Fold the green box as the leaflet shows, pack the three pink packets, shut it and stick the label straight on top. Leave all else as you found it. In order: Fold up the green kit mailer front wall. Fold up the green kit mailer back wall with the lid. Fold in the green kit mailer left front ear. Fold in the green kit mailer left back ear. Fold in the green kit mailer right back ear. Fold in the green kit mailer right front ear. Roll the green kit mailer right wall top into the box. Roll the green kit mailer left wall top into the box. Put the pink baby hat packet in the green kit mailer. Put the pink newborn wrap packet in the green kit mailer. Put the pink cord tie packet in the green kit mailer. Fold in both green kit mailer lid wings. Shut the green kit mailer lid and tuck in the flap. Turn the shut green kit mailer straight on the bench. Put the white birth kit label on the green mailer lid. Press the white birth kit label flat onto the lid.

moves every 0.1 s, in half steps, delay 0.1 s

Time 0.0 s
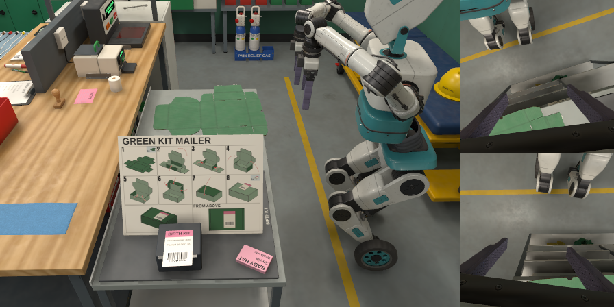C539 R574695630500600500486500401128e616639691 L568675547500600500486500401128e605620483

hold
B503500505
B511500519
B521501537
R497502497 L497502497 B529501551
B533502559
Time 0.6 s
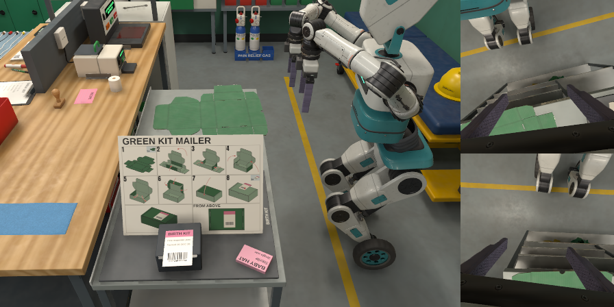C539 R561695620500600500496500400128e597639686 L564675537500600500497500400128e607620477

R499500499 B534502561
L501500499 B532502557
B526501546
B516500530
B506500512
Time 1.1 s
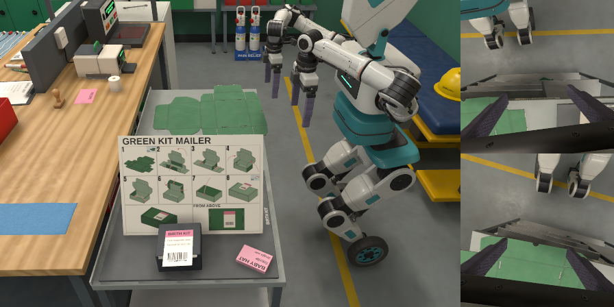C539 R540695598500600500515500401128e562639669 L558675518500600501516501401128e613621467

R503498503 L502498504
hold
hold
R500500500
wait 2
R460530504505528524460 L469526468492480529460
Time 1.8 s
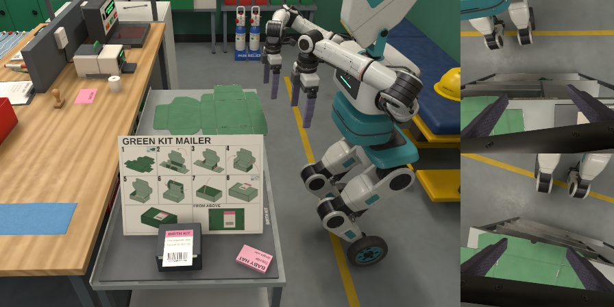C539 R541695599500600500516500401128e562639670 L559675518500600500516500401128e613620467

R422556506508558544460 L439550439486460558460
R411554501507570542460 L432554441489452567460
R408540496501578534500 L429548458495450564500e526510481
R409530491495582523460 L431544476502450557500
R416522490488582513460 L435542493510452551460
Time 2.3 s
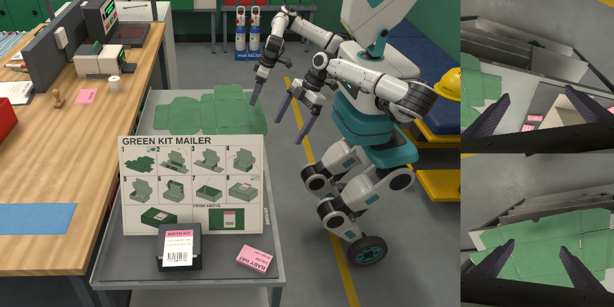C539 R522706599474596512464502407088e559639663 L544686506458589484548507413109e621624460

R425516487483582506460 L437540509520454546460
R432510488480580501460 L437536523527454545460
R440506488479576494460 L435534537537454540460
R449506487477574489460 L431534553546454535460
R459506488476572488473 L428532567557454529460
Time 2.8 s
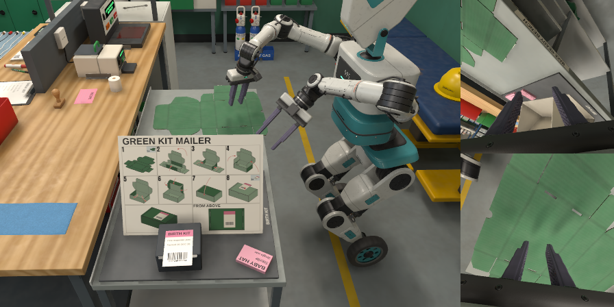C539 R500710595486598515406492467017e553646645 L524698512432569475570553452048e603628468

R466502492474568487500 L430530580564456525460
R473500494474562484500 L435528587570456516460e437542537
R479502494475560482500 L440524589575460508460e449542534
R486502495478554485500 L446518586578462499500
R490500496481548485500 L453516582576460492500
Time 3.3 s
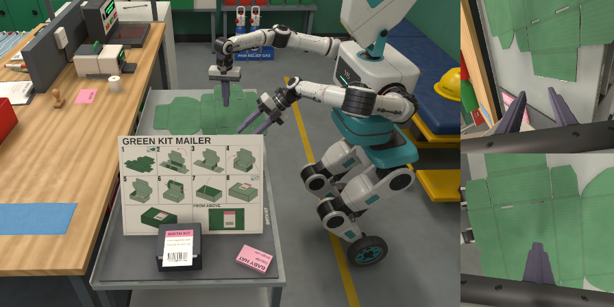C539 R492711593506600494405508530000e551652638 L506706534429570490566571525040e587639478

R493500499483540486500 L458514573575460485471
R497502500487530490500 L464512568574458479500
R500502500490526490500 L470510555570456475500
R501500499491524492500 L476508546564456470500e482532516
R500500500491524492500 L481508534557454466500
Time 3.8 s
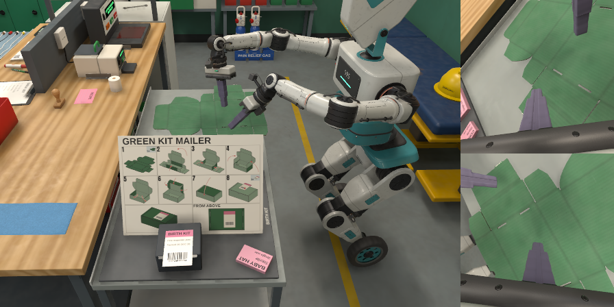C539 R492711593513597477422524557000e551655641 L496710553443581516550519584000e579651483

R501500501488524492500 L485506524550452465500
R506502503487532488500 L490506513543456463500
R510502504484542485500 L493504504534460464500
R514502502481550482500e512512580 L497504500527462465500
R520502505478558479500e520508593 L499504499520466470500
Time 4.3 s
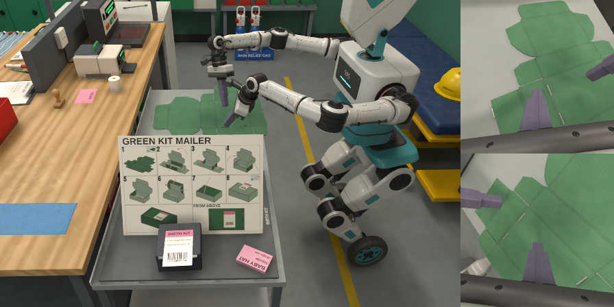C539 R493711593513591461447540575000e552658655 L493712557463588531507470595000e575657489

R524504506478562477500e528516598 L499500499512480481500
R526504508481560476500e537516592
R518502504488538486500e524506556
R507500501e509504520 L499500499
R501498499499500499500 L499500499
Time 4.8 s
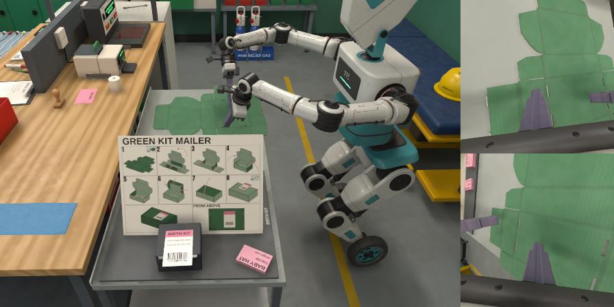C539 R499712595504582443493557582000e559660674 L493712557469589534491462592000e575658491

R500502500
hold
hold
R501528499 L501528499499500499500
R501554499 L501556499500502497500
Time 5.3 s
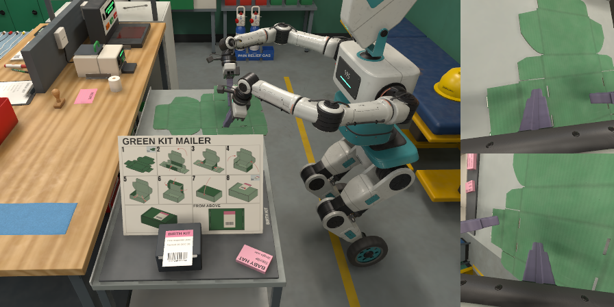C539 R498713594505582443493558581000e558662674 L493712557469589533492462592000e574658491

R500554500 L503554500
R500532500 L501532499
R501514501 L500514500
R501514501 L500514500
hold
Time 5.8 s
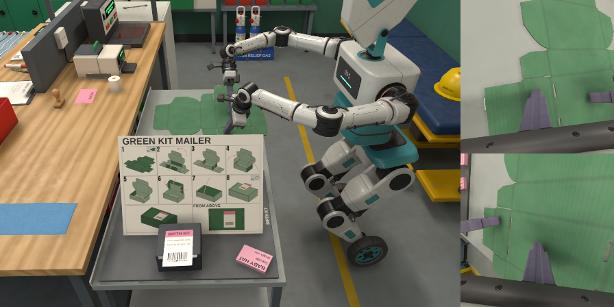C539 R499721594505581442492558581000e558665674 L493721557470589534492462592000e574662490

hold
R527512501503502497500 L523510502500506489500
R554508501503506497500 L545508504500512483500
R569510502503506497500 L558510505500514483500
R568510501501506499500 L557512504500512486500
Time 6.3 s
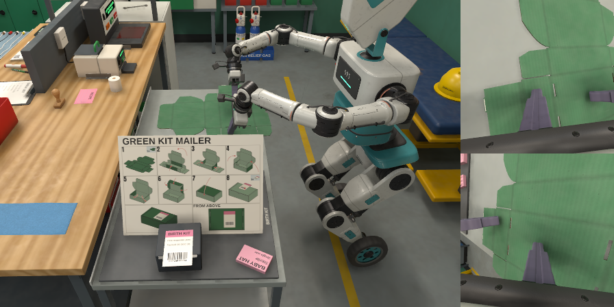C539 R507721595502582442495558582000e563664682 L500721557479591536495462593000e575662489

R565510501501508499500 L557512504500510492500
R568510501501508496500 L558510505500510494500
R569510499501506496500 L558510505498510496500
R564510500501506496500 L554510504498510496500
R541510500 L537510505
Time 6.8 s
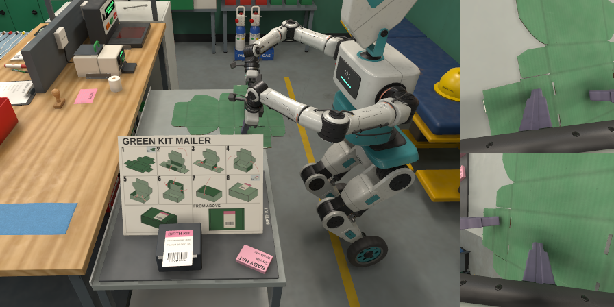C539 R524721595497581442502558581000e572663693 L514721558485592537502463593000e578662481

hold
hold
hold
R504514498 L529484516506500497500
R506518500 L558462532510498498500
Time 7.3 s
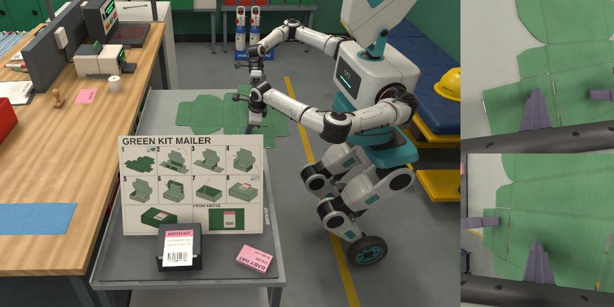C539 R525721595498582442502558581000e573663693 L518720560487591538502462592000e579661480

R504518498 L575464546514496500500
L588478553517496500500e523492467
L595488557518496498500e520494473
L595492560518498498500
R504518498 L592502562520498499500
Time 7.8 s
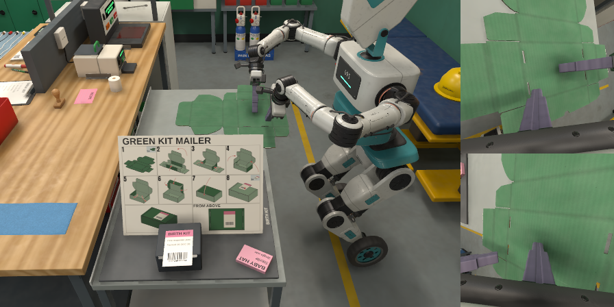C539 R525721595498581442502558581000e573663693 L543713574485585551499448585000e585659472

L590508565521500498500
L584516566521500498500
L575528563521500501500
L558550555518498504500
L535572544516496504500
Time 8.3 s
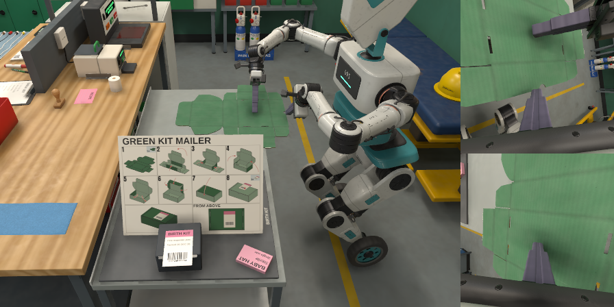C539 R525721595498581442502558581000e573663693 L564721592483573566499433574000e584667472

L501570525510490510500
L472554509505484515500
L460522501500482517500e499538510
L459488500499484518500e495512511
L470456499499488513500e490484510
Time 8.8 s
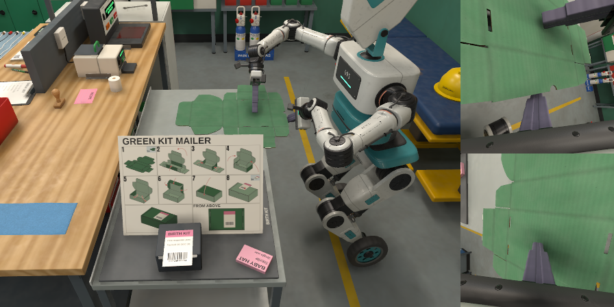C539 R525721595498581442502558581000e573663693 L560730595465567566499429571000e583681476

L475434501500494506500e490464505
L466430501500498503500e492448500
L456434503e493448502
R506518500 L447444510e490456510
L440454514e486464517
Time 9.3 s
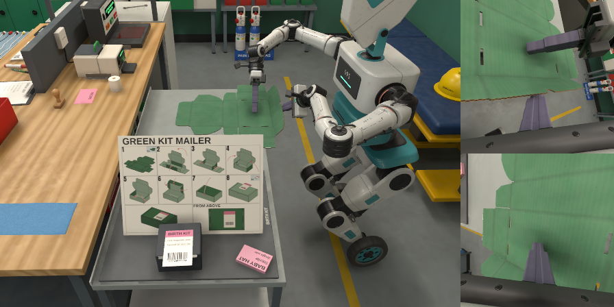C539 R525721595497581442502558581000e573663693 L551715596462566565498430571000e581670477

L433472519e485480522
L430492516e486496520
L441514505e492504514
L459522500
L476514499
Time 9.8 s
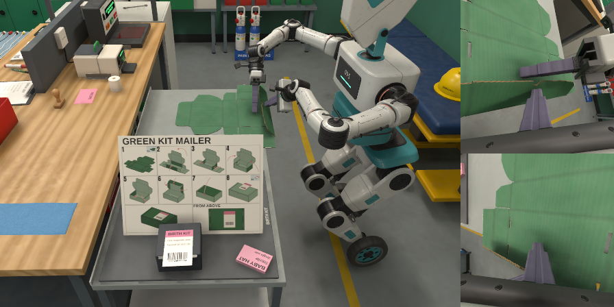C539 R525721595497581442502558581000e573663693 L537714599463566565499429571000e578668481

hold
L486506498
hold
hold
hold
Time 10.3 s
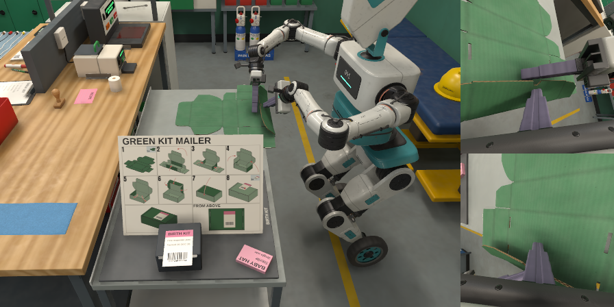C539 R525721595497581442502558581000e573663693 L537714599462566565499429570000e578668481

hold
L498472496486498500500
R504512501 L507446493470498499500
R492484520499500501500 L501454496459500500500
R474452545493500504513e526486522 L490480499455500498500
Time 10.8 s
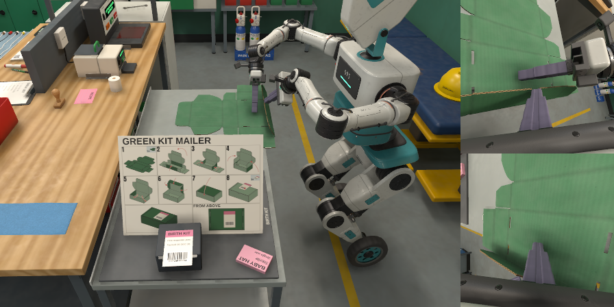C539 R524720597497581442502558581000e574663694 L537706598462577552498444583000e575656489

R457440569485504510500 L487516505460500498500e482450580
R447450585478510515521 L490550507469500501500
R443464595472516515500 L496564507482500502500
R443472598468522516517 L504564504493500502500
R445472599467526518500 L507538501499500501500
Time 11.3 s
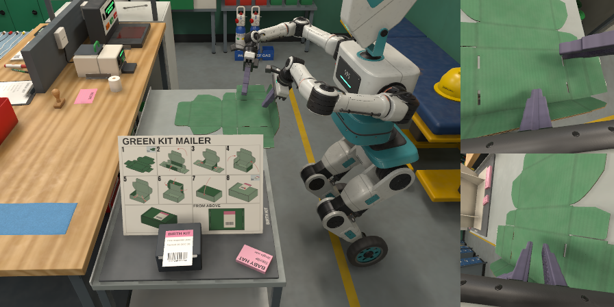C539 R512708617482567428501573568031e586664704 L536716599462587531498465594000e572651504

R443476598465528517516
R436482582466526515500
R425490564469524515513 L499502499
R409502535474522513500 L499508499
R396512511478520512513 L500514500
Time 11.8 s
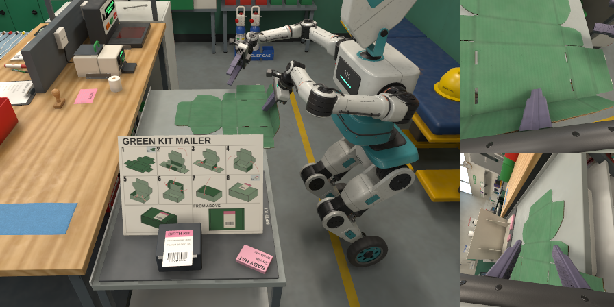C539 R490703640453535419502592539067e595670709 L536720599462587531498466594000e571653504

R388518496479518510500 L500516500
R392520492482516510500 L500516500
R432514491489510506500
hold
hold
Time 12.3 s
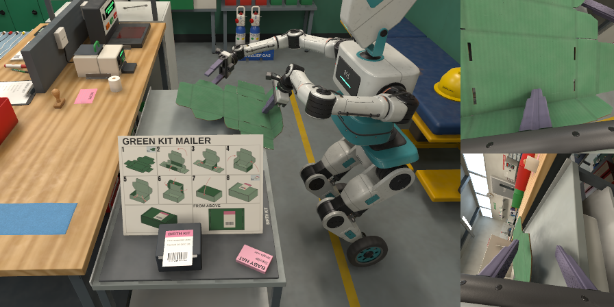C539 R469707640443521421500597526080e582678700 L536722599462587531498465594000e571654504

hold
hold
hold
R495500470
R490498441500500503500
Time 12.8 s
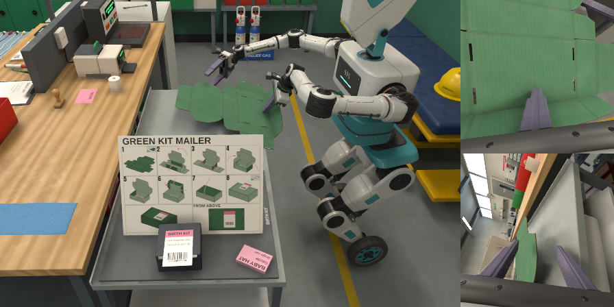C539 R469706637442521421500596526080e581678700 L536722599462587531498466594000e571654504

R487498430
R487498432
R488498431500500503500e477496481
R488498437e475496479 L496498502499500501500
R493498463 L470472505499498504500
